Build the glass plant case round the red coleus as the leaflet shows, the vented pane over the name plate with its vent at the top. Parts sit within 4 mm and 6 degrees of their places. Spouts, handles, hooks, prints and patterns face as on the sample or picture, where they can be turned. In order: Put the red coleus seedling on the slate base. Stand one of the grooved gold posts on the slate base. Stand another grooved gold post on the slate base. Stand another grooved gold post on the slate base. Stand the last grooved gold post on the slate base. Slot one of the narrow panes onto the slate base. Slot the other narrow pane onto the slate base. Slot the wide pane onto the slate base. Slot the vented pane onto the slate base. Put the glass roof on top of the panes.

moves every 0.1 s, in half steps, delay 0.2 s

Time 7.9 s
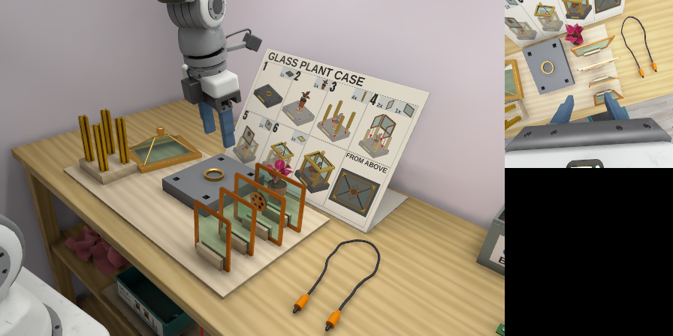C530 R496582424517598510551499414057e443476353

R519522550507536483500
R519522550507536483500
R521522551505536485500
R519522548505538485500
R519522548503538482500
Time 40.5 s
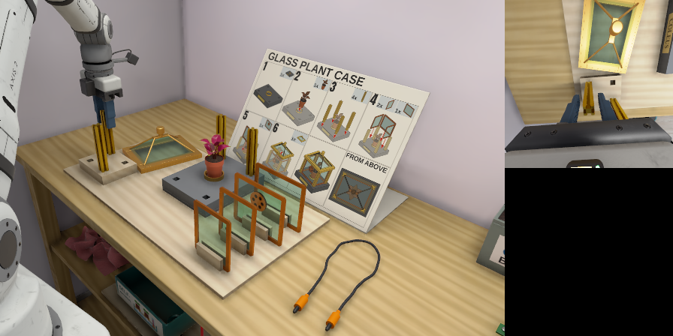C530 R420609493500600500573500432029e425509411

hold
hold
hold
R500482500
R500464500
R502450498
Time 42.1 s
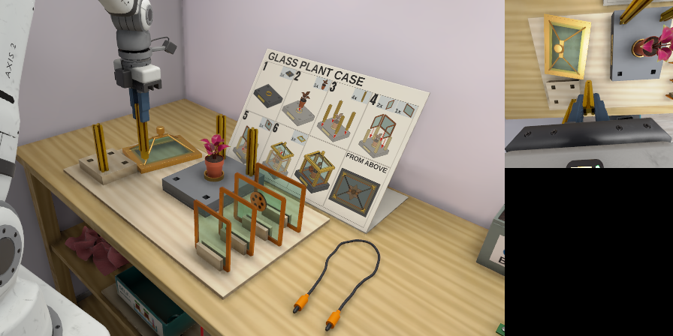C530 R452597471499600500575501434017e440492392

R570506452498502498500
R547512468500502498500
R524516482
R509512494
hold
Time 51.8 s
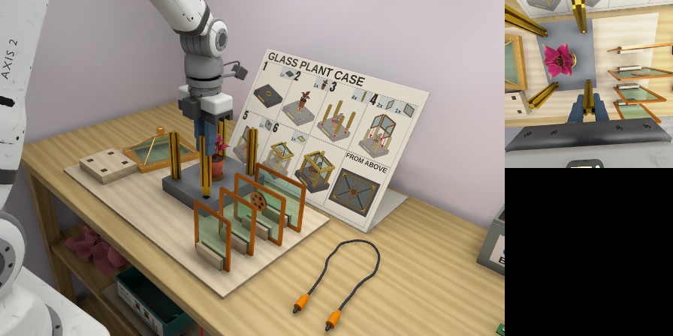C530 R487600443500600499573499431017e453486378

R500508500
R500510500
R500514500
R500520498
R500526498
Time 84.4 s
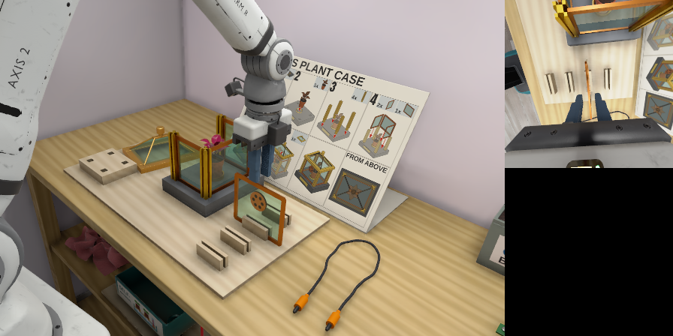C530 R515603424500600500569500573022e465487371

hold
R500516500
R500534500
R500540500
R498530500
R498514498
hold
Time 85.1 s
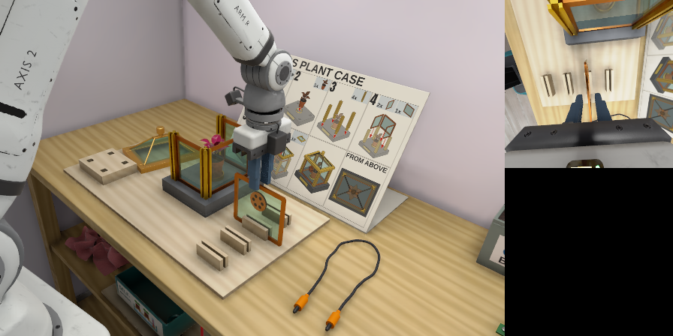C530 R515609424500600500569500573022e468489374

R500500500
R500500500500500500478
hold
hold
hold
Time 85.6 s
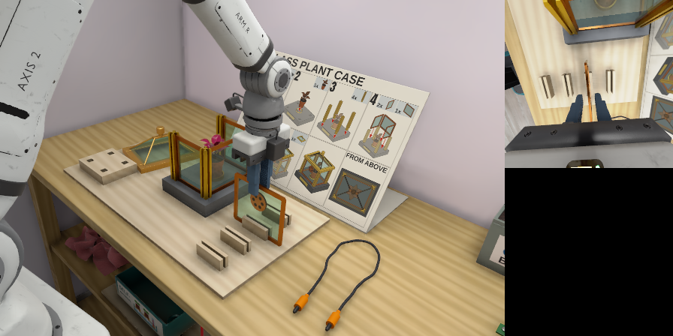C530 R515610424500600500569500573013e468489374

hold
hold
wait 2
R500478500
R500456500
R500436500
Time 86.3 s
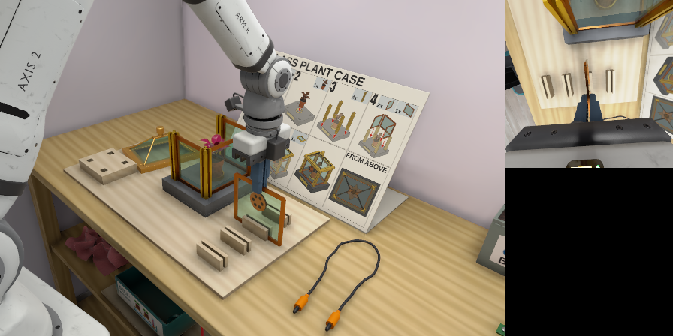C530 R515609424500600500569500572003e467489374

R500432500500504500500
R500432500500516500500
R500436500500530500500
R500436500500536500500
R500434502500540500500
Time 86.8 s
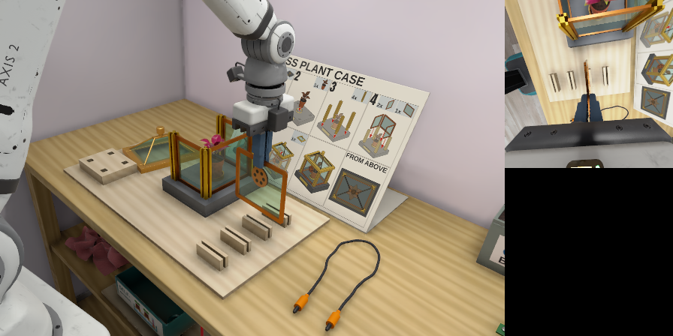C530 R514593424500600500576500565003e461484367

R498436502500540500500
R497438506500540500500
R492444511500540500500
R489446516500540500500
R483454523500540500500
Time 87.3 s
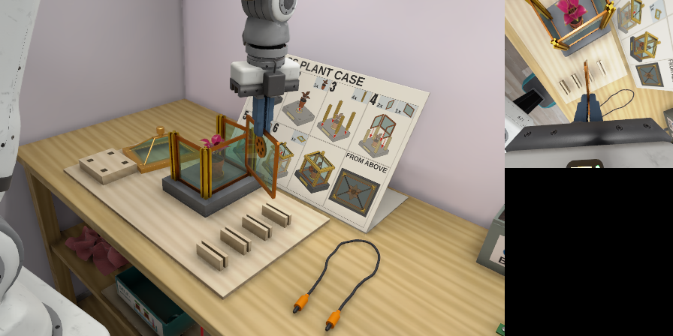C530 R514577425500600500594500534003e457481363

R478460532500540500500
R469470545500540500500
R461476554502540500500
R455486567502540500500
R449494574500540502500
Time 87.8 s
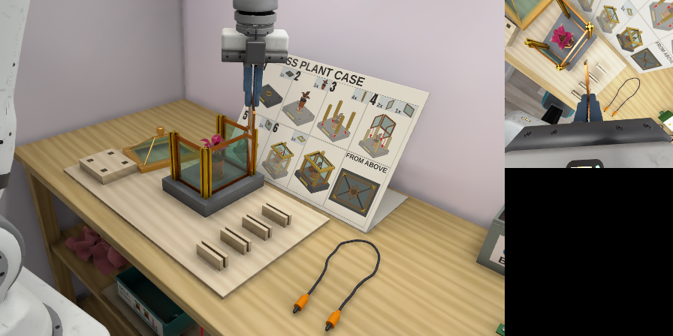C530 R507567434501600500600499498003e454481364

R444500579500540502500
R444500579500540500500
R445498575502540500500
R447500575502540500500
R449500574502540500500
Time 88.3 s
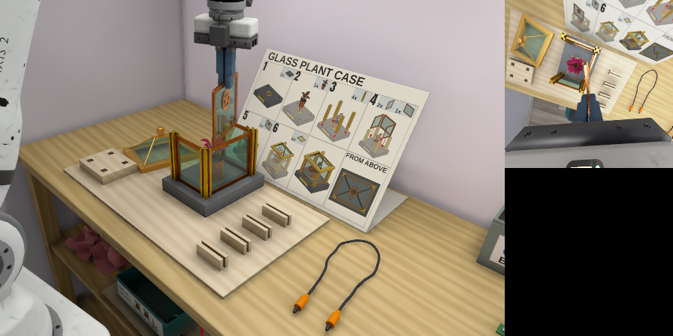C530 R493567454500600499593500463003e452485375

R450500572500540500500
R456502563500536500500
R464508552500528500500
R475512534502520500500
R484514519502512500500
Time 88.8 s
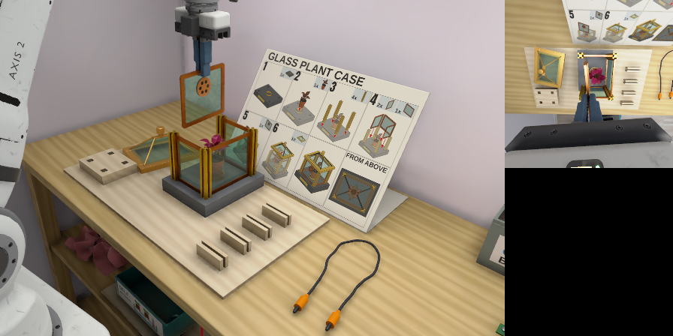C530 R482568471501600499576499435003e450490387

R495508507
R500504502
hold
hold
hold
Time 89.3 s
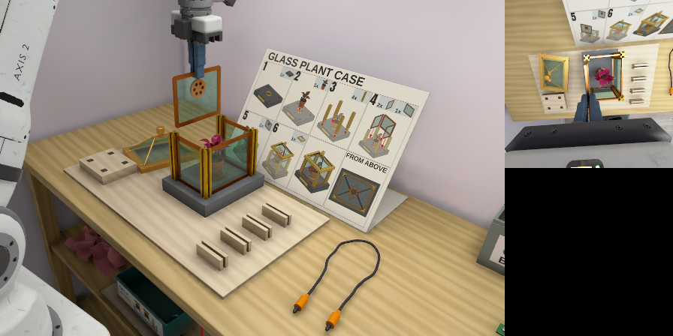C530 R480570474500600500573500432003e450492389

R500506500
R498514500
R498520500
R500524500
R500536500
R500548500
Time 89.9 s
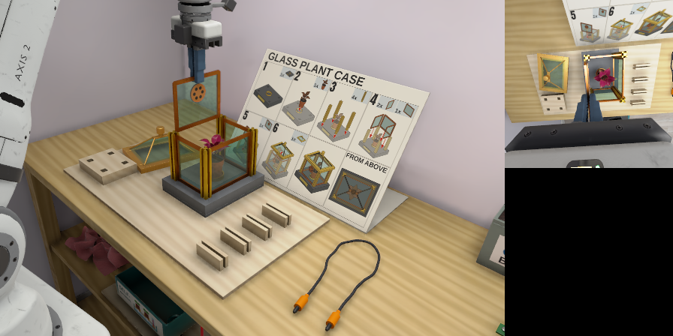C530 R480574474500600500573500432003e450492389

R500562500
R500574498
R500580498
R500576500
R498562500
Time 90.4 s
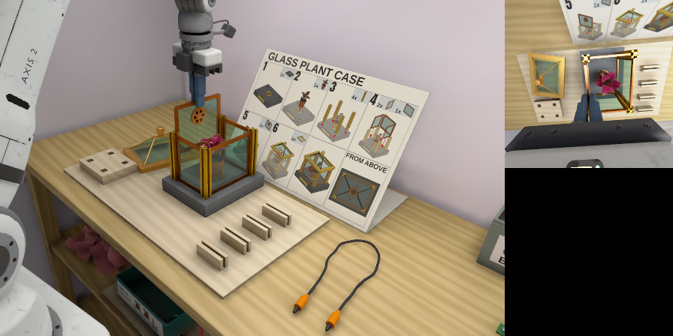C530 R480591474500600500573500432003e451496394

R498546500
R500528498
R500516500
R500506500
hold
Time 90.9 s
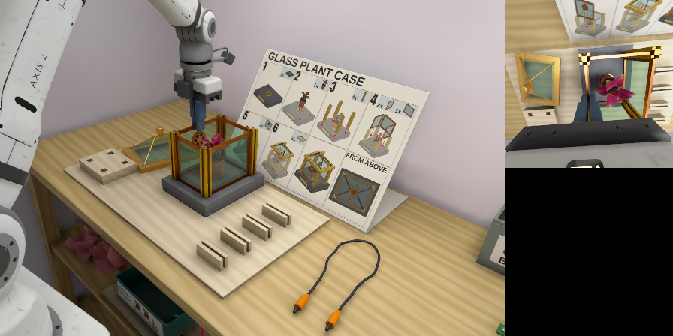C530 R480602474500600500573500432003e453499397

R500502500500500500500
hold
R500502500500500500510
hold
hold
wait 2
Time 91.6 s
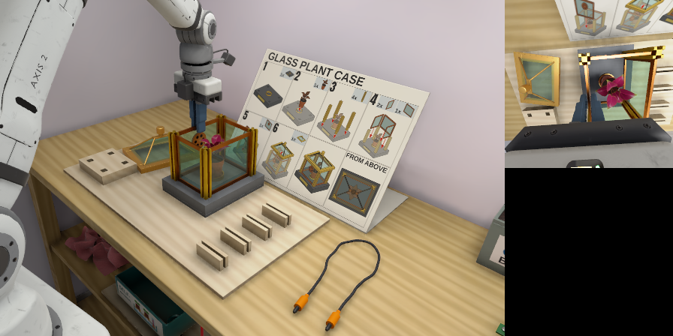C530 R480602474500600500573500432012e453499398

hold
hold
R498478500500498500500
R495460503500494500500
R487458514500482500500
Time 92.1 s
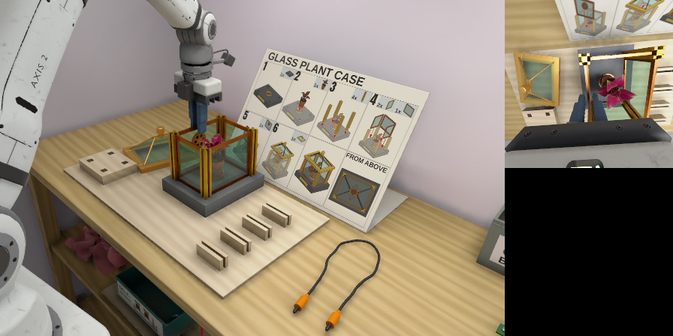C530 R480601474500600500573500432013e452499397

R477474524500470500527
R472492529500462500500
R470500529500462500500
R472504529500462500500
R472508531500462500500
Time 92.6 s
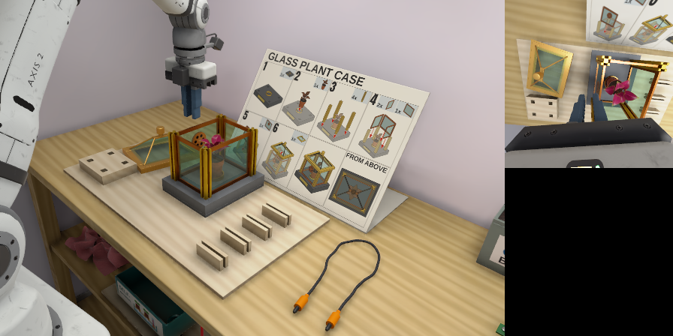C530 R475595479500600500586500450018e450499398

R472508531500462500500
R472508529500462500500
R472508529500462500500
R472508529500462500500
R470508529500462500500
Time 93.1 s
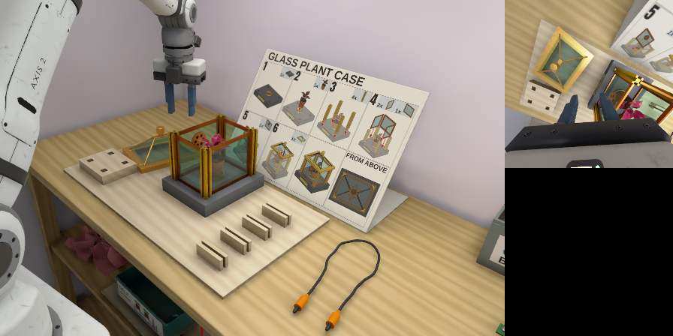C530 R467597488500600500599500485040e447504404

R470506529500462500500
R472506529500462500500
R472508531500462500500
R472508531502462500500
R472510529502462500500
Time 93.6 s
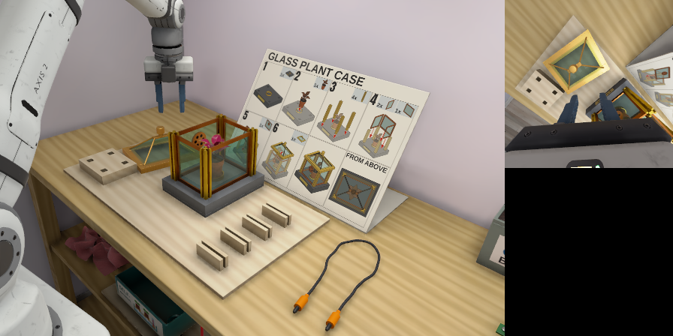C530 R460599495500600499598500519040e444509410

R470512529500462500500
R470520529500462500500
R474530528500468500500
R480536521500474500500
R488534512500484500500
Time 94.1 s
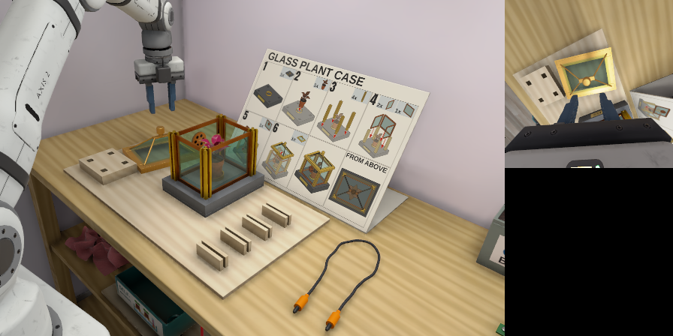C530 R452604503500600500587500550040e441516416

R495526505502492500500
R500514500
R500506500500500500500
R500500500
hold
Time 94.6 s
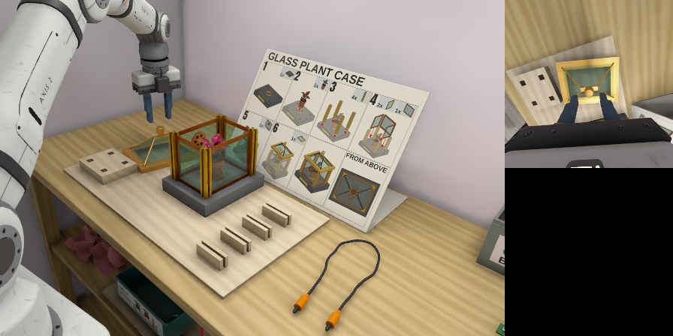C530 R451610505500600500582500557040e440520418

hold
hold
R502524500
R502548500
R500556500
R500542500
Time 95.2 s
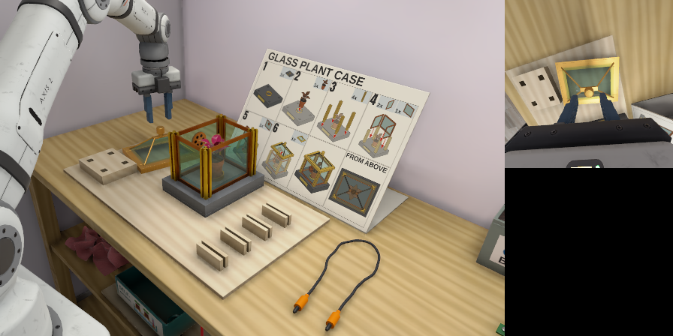C530 R451613505500600500582500557040e440522419

R500520500
hold
hold
R500500498500500500460
hold
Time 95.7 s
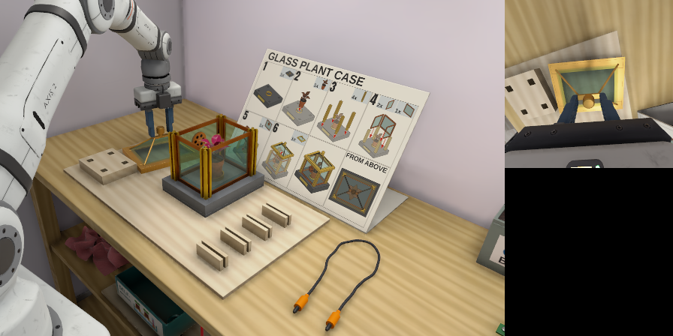C530 R451620505500600500582500557040e440524421

R500500500
hold
hold
hold
hold
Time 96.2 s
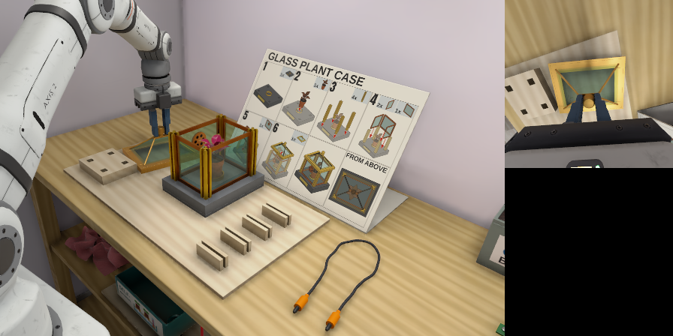C530 R451620505500600500582500557020e441524421

hold
R498476500500498500500
R500450500500494500500
R500414500502490500500
R502390498502486500500
R508380491500482500500
R517382483500482500500
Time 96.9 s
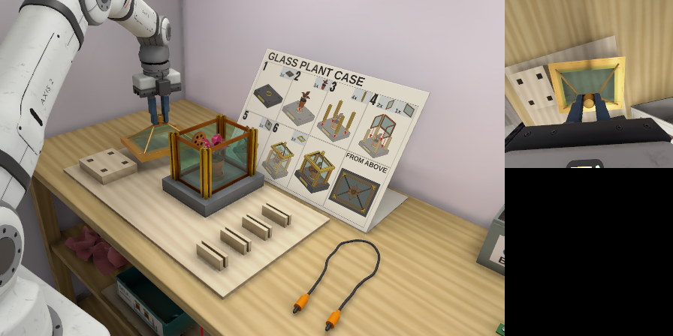C530 R451605505500600500579500562020e440518417

R533394467500484500500
R545406454500486500500
R559426436500488500500
R571446428500490500500
R576468419
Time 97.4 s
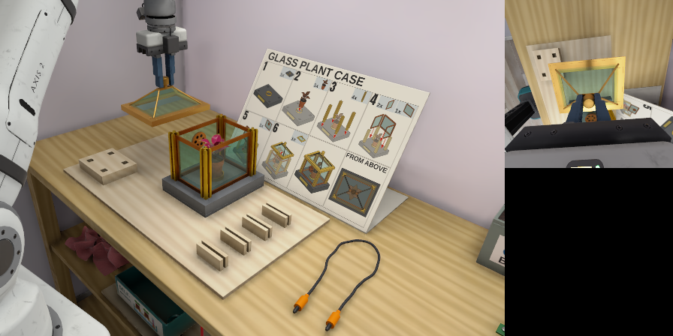C530 R460580495500600500569500572020e444505406

R579484417
R581492416
R581496418
R571500428498502500500
R556506439
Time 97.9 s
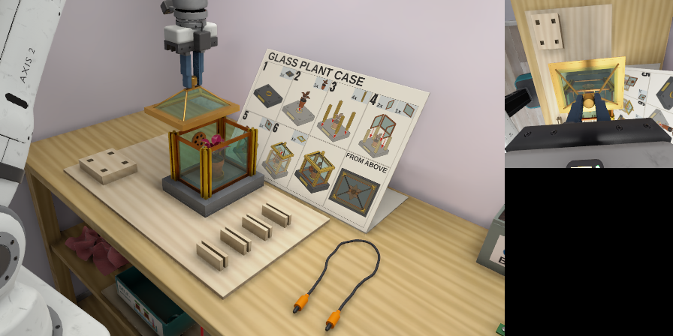C530 R481576474500600500567500574020e451493390

R536510460500502500500
R520514479
R507508493
hold
hold
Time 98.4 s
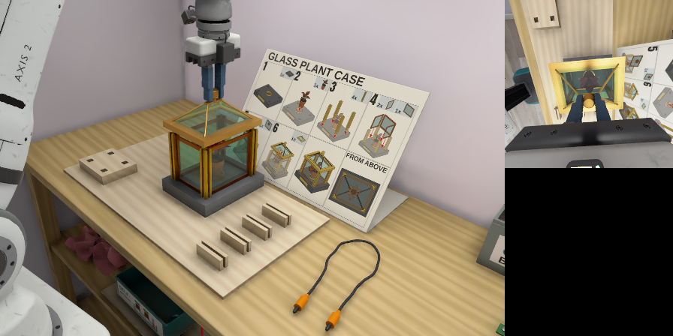C530 R490579465500600500568501573020e454491385

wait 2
R498504498500502498500
R498512498
R498516498
R500516498
R500514498
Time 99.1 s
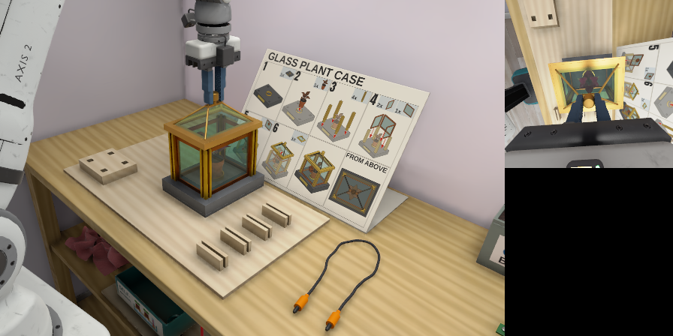C530 R489581465501600500569500572020e454491386

R500512500
hold
hold
hold
R498504498500500500520
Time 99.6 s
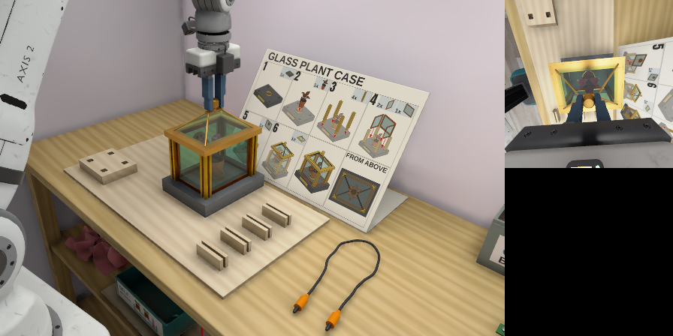C530 R489584465501600500569500573020e454491387

hold
hold
hold
hold
hold
hold
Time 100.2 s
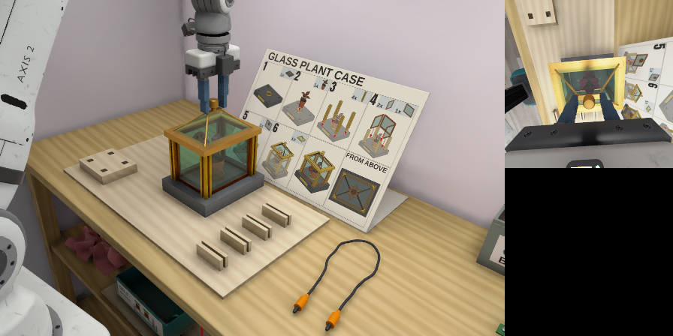C530 R489585465501600500569500573040e454491386

hold
R500482500
R500462500
R500438500
R500424500
R500426500
R500438500
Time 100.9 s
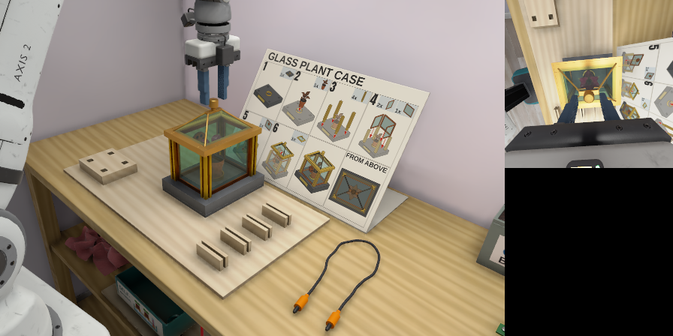C530 R489578465501600500569500573040e453490385

R500456500
R500472500
R500488500
hold
hold
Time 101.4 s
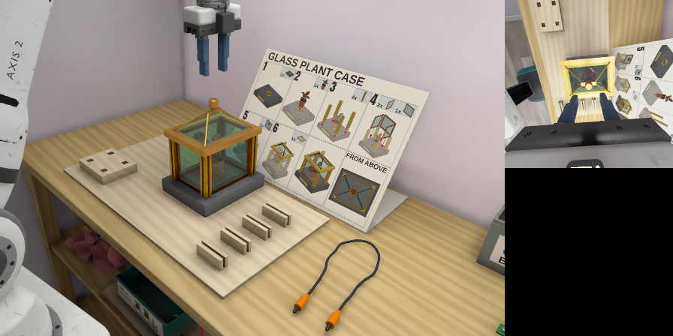C530 R489563465501600500569500572040e452488382

hold
hold
hold
hold
hold
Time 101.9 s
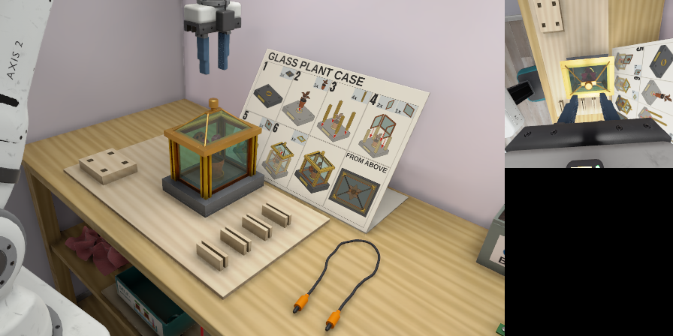C530 R489563465501600500569500572040e452488382

hold
hold
hold
hold
hold
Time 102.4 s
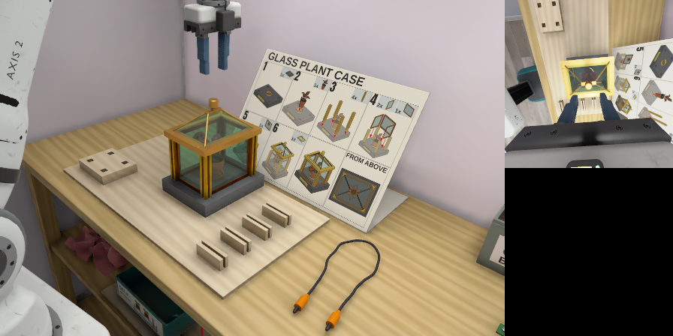C530 R489563465501600500569500572040e452488382

done
